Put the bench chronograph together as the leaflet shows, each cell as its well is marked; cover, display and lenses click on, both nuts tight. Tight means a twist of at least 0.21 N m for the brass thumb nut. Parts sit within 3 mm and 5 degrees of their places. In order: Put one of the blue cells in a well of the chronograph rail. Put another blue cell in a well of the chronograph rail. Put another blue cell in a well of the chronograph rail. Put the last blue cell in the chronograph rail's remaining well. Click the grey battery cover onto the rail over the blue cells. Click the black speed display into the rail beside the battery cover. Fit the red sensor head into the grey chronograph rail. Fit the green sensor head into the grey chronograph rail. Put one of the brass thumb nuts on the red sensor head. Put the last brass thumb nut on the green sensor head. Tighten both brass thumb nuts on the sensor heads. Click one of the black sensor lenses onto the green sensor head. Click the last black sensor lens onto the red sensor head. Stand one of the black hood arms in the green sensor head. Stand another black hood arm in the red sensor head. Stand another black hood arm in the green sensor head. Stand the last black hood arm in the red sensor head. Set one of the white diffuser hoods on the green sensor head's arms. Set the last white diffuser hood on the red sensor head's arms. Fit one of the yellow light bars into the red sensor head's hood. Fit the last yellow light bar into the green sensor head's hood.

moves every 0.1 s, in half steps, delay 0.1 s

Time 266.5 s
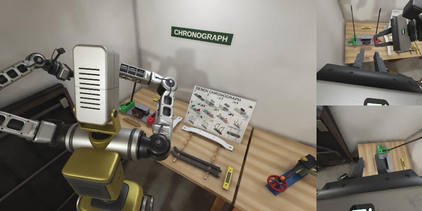C539 R417625447462576553549468581033e505610416 L395608436556564552566502425028e334587344

hold
hold
R499500498
L500500500
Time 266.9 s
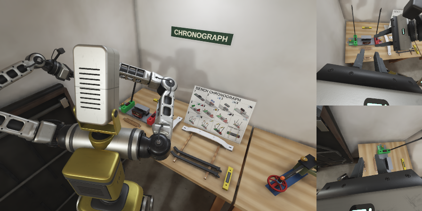C539 R418625447462576553549468581033e505610416 L395608437556565552566502425028e334587344

hold
hold
hold
R529506499495498503494
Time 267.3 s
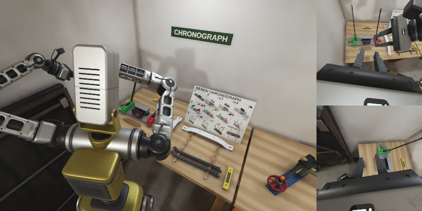C539 R417625447462576553549468581033e505610416 L395608437556565552566502425028e334587344

R560512499489494505500
R588528503486492508500
R602546506484492509500
R606560503484494509500
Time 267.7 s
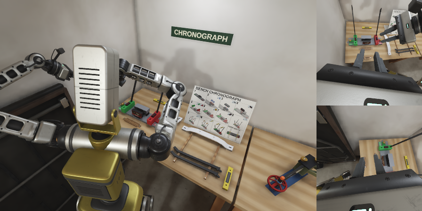C539 R432629448456578545547477585027e517616416 L395608437556565552566502425028e334587344

R603566500484496509500
R601572494487496509500
R600576488490498507500
R596578483491498504500
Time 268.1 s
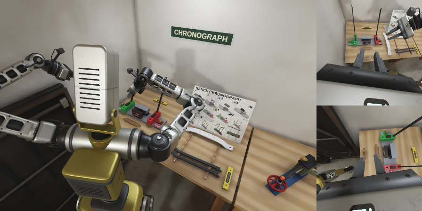C539 R454644447449578536545489589027e540632408 L395608437556565552566502425028e334587344

R593578478491500504500
R593580473491500504500
R592580467492500503500
R589578463494502502500
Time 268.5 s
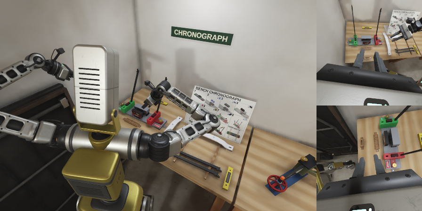C539 R475661442446579530545496589027e557645390 L395608437556565552566502425028e334587344

R589578459493502500500
R588578455494502499500
R587578450493504497500
R587576446495504496500
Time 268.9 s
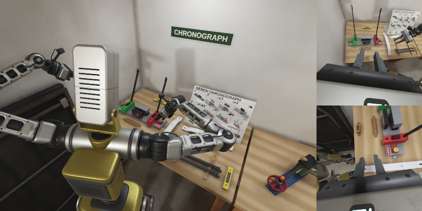C539 R494678432446580528546500589027e568647365 L395608437556565552566502425028e334587344

R586572441494502495500
R588570437494502492500
R587568436494502492500
R587566433495502489500
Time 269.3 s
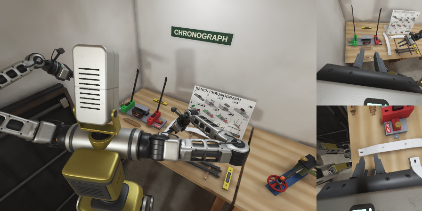C539 R513694419451583526548501587027e571638343 L395608437556565552566502425028e334587344

R589562429492500486500e487456440
R591558428493498483500
R588554435492498481500
R573546451493498483500
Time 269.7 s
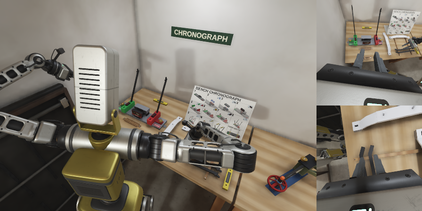C539 R533707404460589522549501587027e568628329 L395608437556565552566502425028e334587344

R555534471494498487500
R530518486496498491500
R509506496
hold
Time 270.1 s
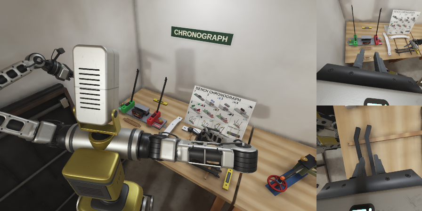C539 R542713398467593518547500588027e567625327 L395608437556565552566502425028e334587344

hold
R493518505
R489534508
R486544508
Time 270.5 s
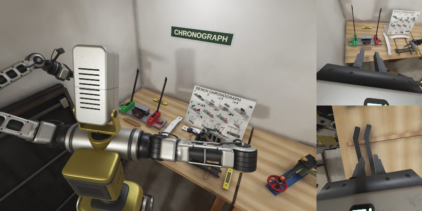C539 R541716399467593518547500588027e567625328 L395608437556565552566502425028e334587344

R486544508
R489540508
R490534507
R492520503
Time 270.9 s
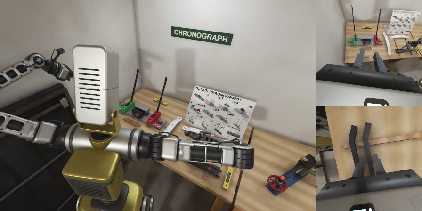C539 R539725400467593518547500588027e569631333 L395608437556565552566502425028e334587344

R497506502500500500473
R500500500
hold
hold
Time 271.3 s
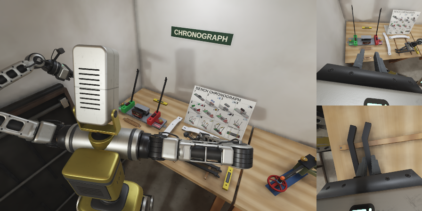C539 R538727401467593518547500588013e569632335 L395608437556565552566502425028e334587344

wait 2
R500472500
R498442504500504503500
R475428520497518510500
R450426540494534516500
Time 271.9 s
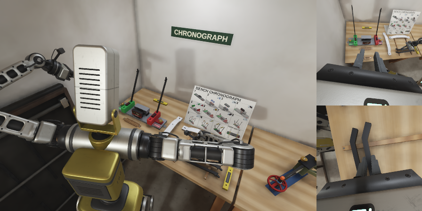C539 R538721401467593518549500587013e569630332 L395608437556565552566502425028e334587344

R432428556492548520500
R419434565491554526500
R411440571489558530500
R409446575486558532500
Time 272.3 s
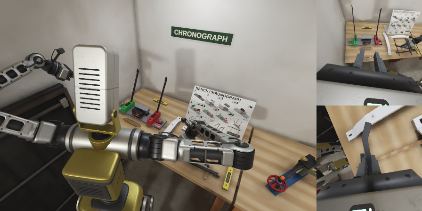C539 R524705412460588525573513567013e569632335 L395608437556565552566502425028e334587344

R407450576484556533500
R407454576486554535500
R406460579484554536500e492552589
R406464579482552537500
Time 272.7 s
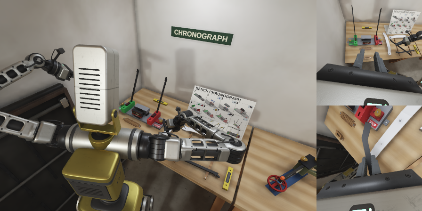C539 R504694429452581535587539530013e570644350 L395608437556565552566502425028e334587344

R405470580481550538500
R404474578479550539500
R404478578479548542500
R403482581479548542500
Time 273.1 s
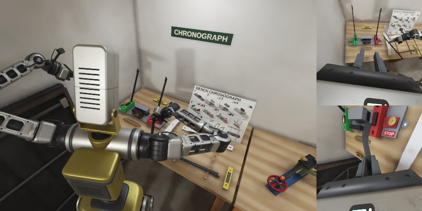C539 R483687446445572543577564491013e564655372 L395608437556565552567502425028e334587344

R403486581477546543500
R403490581475544545500
R405494580475540547500
R406498582475540547500e413544560
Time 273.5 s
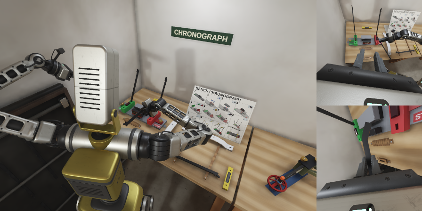C539 R462684464440561551544579458013e549666391 L395608437556565552567502425028e334587344

R406502582473538549500e405540553
R404504583473536549500e396542544
R406508582473534551500e391540536
R408510581473532551500e385532528
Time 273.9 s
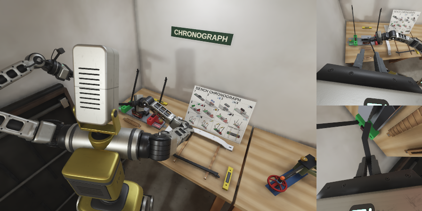C539 R440683481435549557501577436013e528675403 L395608437556565552567502425028e334586344

R411512578472530550500e383520522
R416516572473526549500e388508518
R441524555481520536500
R467526533488512521500
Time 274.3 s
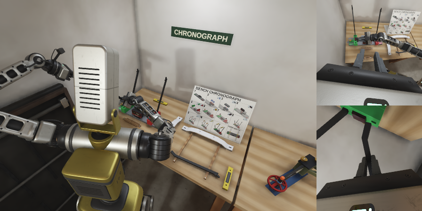C539 R420685498431536563461555426013e504679409 L395608437556565552567502425028e334586344

R489520515494506509500
R501512504498502504500
hold
R503502500
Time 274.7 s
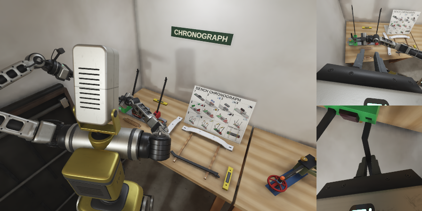C539 R415688502431533565452546425013e496679409 L395608437556565552566502425028e334586344

hold
hold
R505502497
R511506495
R507510500
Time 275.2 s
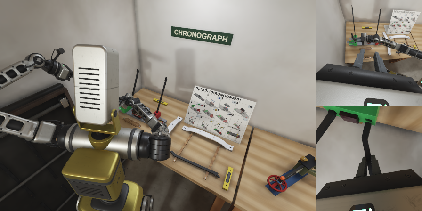C539 R416689502431533565452546425013e497679409 L395608437556565552566502425028e334586344

R498512504
R494522502
R500532500
R502536499
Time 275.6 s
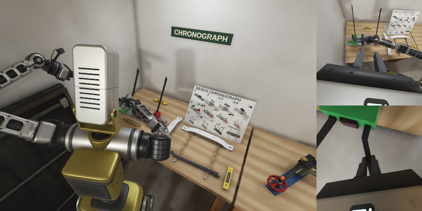C539 R416693502431533565452546425013e497680409 L395608437556565552566502425028e334586344

R502532499
R500520500
R500508500
hold
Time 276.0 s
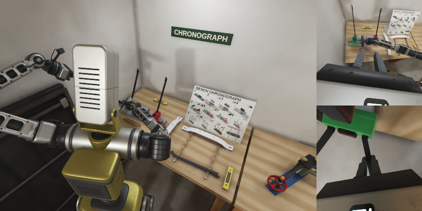C539 R416698502431533565452546425013e496682407 L395608437556565552566502425028e334586344

hold
hold
R502502499500500500515
hold
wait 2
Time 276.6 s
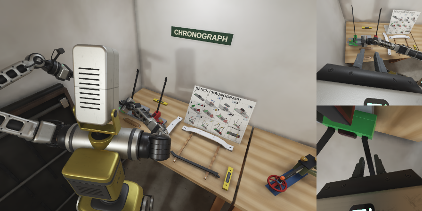C539 R417699502431533565452546425028e496682407 L395608437556565552566502425028e334586344

R503496498
R518490484
R534484468500500497500
R549484455504496492500
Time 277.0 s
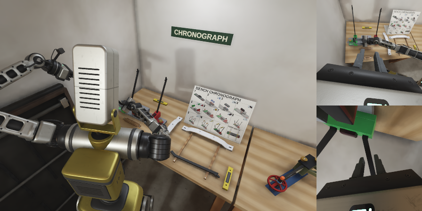C539 R419697500431533565452547425028e498683406 L395608437556565552566502425028e334586344

R557488445510492486500e578518471
R573496433519484472500e600506468
R582502422529476457500e615492465
R588506417532472452500e619478460
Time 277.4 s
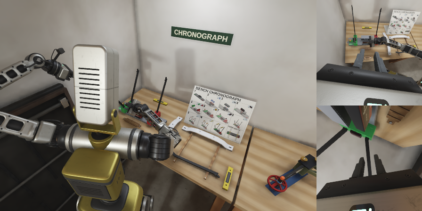C539 R433695487432537563467561428028e515687400 L395608437556565552566502425028e334587344

R590508416532470452500e615464455
R590508416532468452500e612452450
R589508415531466454500
R589510415531464454500
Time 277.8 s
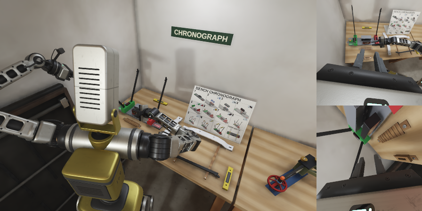C539 R453696469434547558508582443028e540680390 L395608437556565552566502425028e334586344

R590510416531462454500
R593512417530460456500
R593512417529460457500
R590512416530460459500
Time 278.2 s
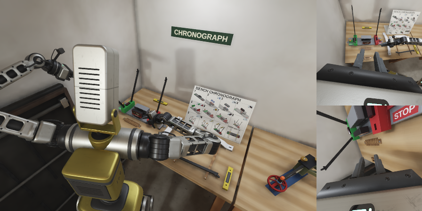C539 R473699450436556552548582470028e559666375 L395608437556565552566502425028e334587344

R590514416530458459500
R591516418528456460500
R591516418529454462500
R590518419528454463500
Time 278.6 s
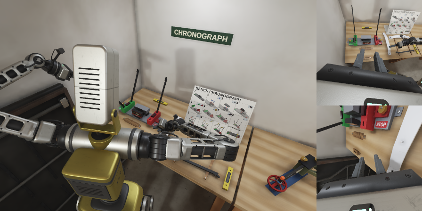C539 R492702432439565545575566506028e569650355 L395608437556565552566502425028e334587344

R589518422526454464500
R585520422524454468500
R584520425524454468500e488442435
R586522424524452468500e484454436
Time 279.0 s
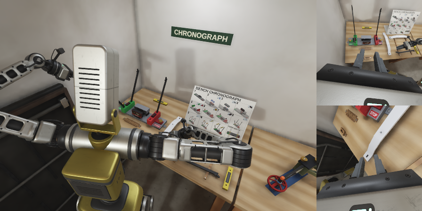C539 R511706414442572538580541543028e570634337 L395608437556565552566502425028e334587344

R589524422525450470500
R588526420525448470500
R586528421524448471500
R573526433519454474500
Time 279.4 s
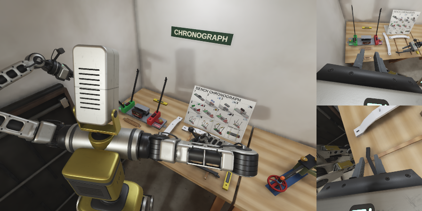C539 R530711397446578532564514575028e566625324 L395607437556565552566502425028e334587344

R553520450513466481500
R529512472507480490500
R512504489
hold
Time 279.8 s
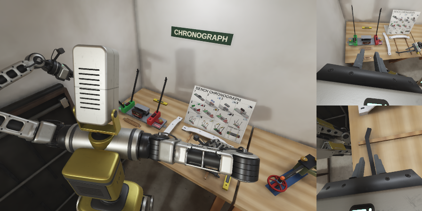C539 R540714388449582528548500588028e563623318 L395608437556565552566502425028e334587344

hold
R490516507
R479532512
R476540515
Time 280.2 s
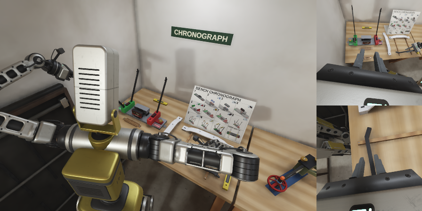C539 R539717389449582527548500588028e564623319 L395608437556565552566502425028e334587344

R476538515
R478536513
R481532511
R489518505
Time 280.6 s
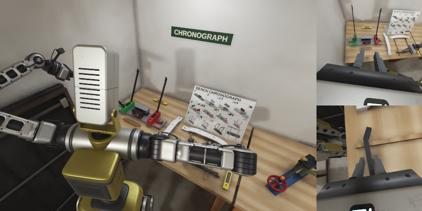C539 R534725392449582527548501588028e567628326 L395608437556565552566502425028e334587344

R497504502502500499472
R500500500
hold
hold
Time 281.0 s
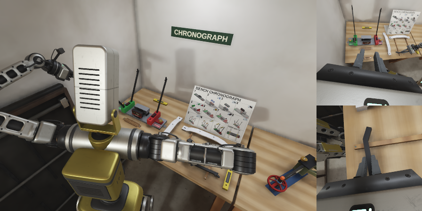C539 R533726392449582528548500588013e568629328 L395608437556565552566502425028e334587344

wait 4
R502502499
hold
hold
hold
R500474500
R500448503498502501500
R487436516493518507500
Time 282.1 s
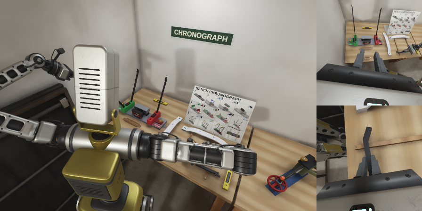C539 R533723392449582528548500588013e567628326 L395608437556565552566502425028e334587344

R473436531484534516500
R463444544479548522500
R458452552476556525500e504502509
R455456554475558527500
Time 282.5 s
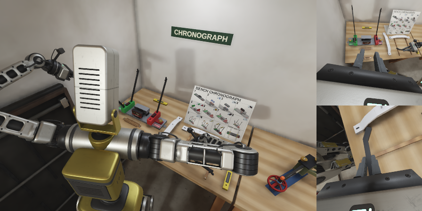C539 R527710400448579532569517570013e566624324 L395608437556565552566502425028e334587344

R455458557476558529500
R452464556473556531500
R453466558473556531500
R454468560474556533500
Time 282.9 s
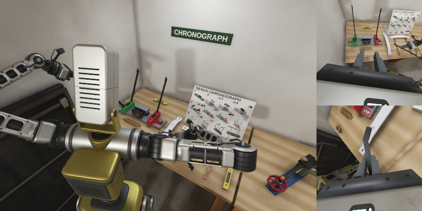C539 R517701412447575540584544531013e568626329 L395608437556565552566502425028e334586344

R451468559474556536500
R450472560472554537500
R451474562472554537500
R451476562473552539500
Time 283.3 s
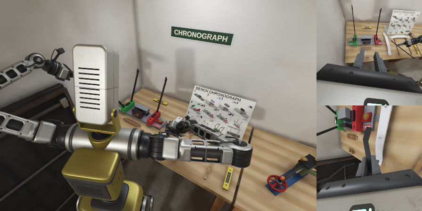C539 R506695425446569547573567487013e570634338 L395608437556565552566502425028e334586344

R450478560473552539500
R449482563472550540500
R449482563471550543500
R449486563473548544500
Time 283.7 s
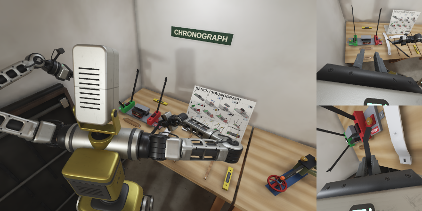C539 R495690439446564555540577450013e570647351 L395608437556565552566502425028e334586344

R451486562473548544500
R449488563473546544500
R449490563474544546500e465556564
R449492563473544549500e458554562
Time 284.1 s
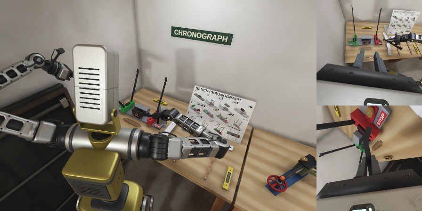C539 R484688453446557561494570429013e565660366 L395608437556565552566502425028e334586344

R451496559474542546500e453554555
R461506545479532537500
R475514530487520526500
R489512515493510515500e481530504
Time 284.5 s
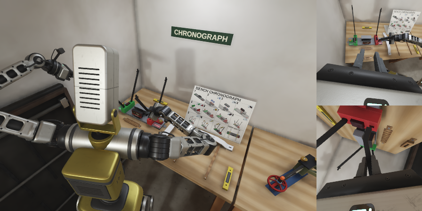C539 R474688464446552566456550425013e555671377 L395608437556565552567502425028e334586344

R496504505498504504500
R500500500
hold
hold
R500504497
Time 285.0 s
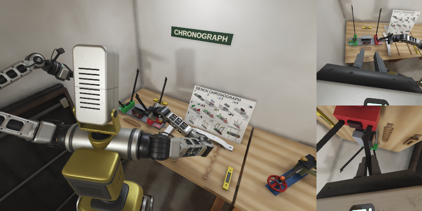C539 R474689466446551567451547426013e553675378 L395608437556565552566502425028e334587344

R502506496
R500508500
R496512505
R496522505e490518497
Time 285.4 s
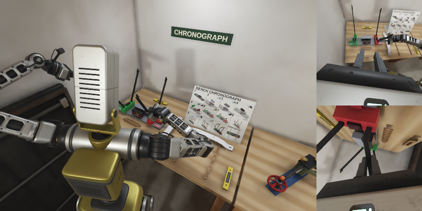C539 R474690465446551567452547426013e553676377 L395608437556565552566502425028e334587344

R500532500e486526488
R502534499e490524485
R500532500
R500520500
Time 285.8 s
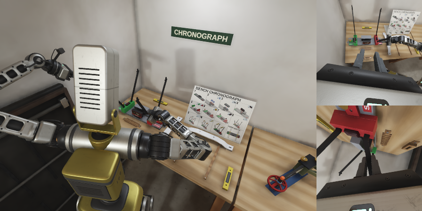C539 R473697466446551567452547426013e550680376 L395608437556565552566502425028e334587344

hold
hold
R500504500499500498515
hold
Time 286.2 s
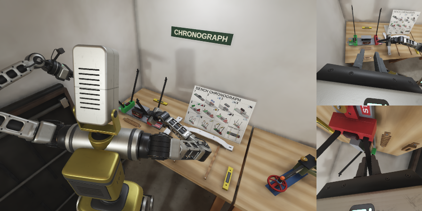C539 R473698466446551567452547426013e550681375 L395608437556565552566502425028e334587344

hold
hold
R507492493
R518482480
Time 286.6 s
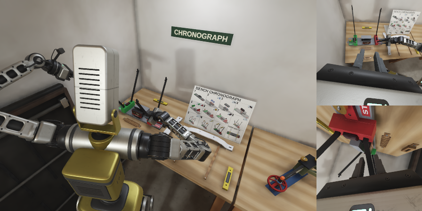C539 R473699465447552567452547426028e550681375 L395608437556565552566502425028e334587344

R527474469
R532468465499500498500
R541460475497502492500
R554452496496506481500
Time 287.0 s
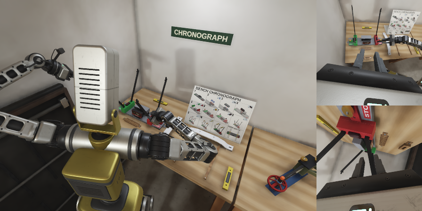C539 R480693459447553567452547426028e555677370 L395608437556565552566502425028e334587344

R559458510495508476500
R553474512496508481500
R537490508496504488500e511476502
R517498503
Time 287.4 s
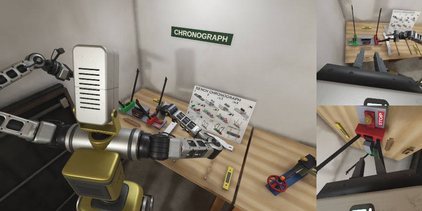C539 R491685460459561568455551427028e560669370 L395608437556565552566502425028e334587344

hold
hold
hold
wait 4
B504500505
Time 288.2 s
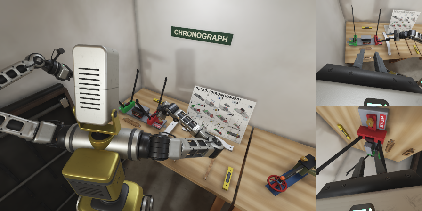C539 R492685460460562567456551426028e561667370 L395608437556565552566502425028e334587344

B514500518
R497502502 B528501536
L499502506 B541502551
B547502559
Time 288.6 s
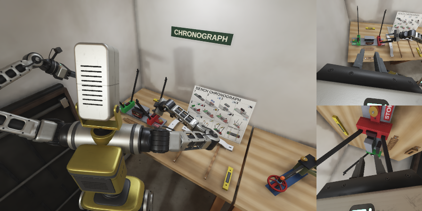C539 R484685472455562564462551423028e559667383 L389607441552564556572502431028e335587344

R500500503 L497502502 B547502559
L499500498 B541502551
B529502537
B514501519
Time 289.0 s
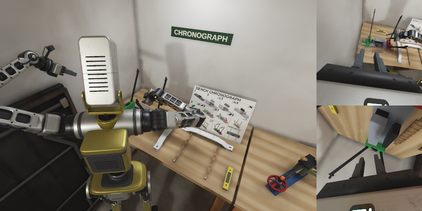C539 R463685497445562556475551418028e551667423 L374608451542565564582502443028e337587346

hold
R504498495 L504498495
hold
hold
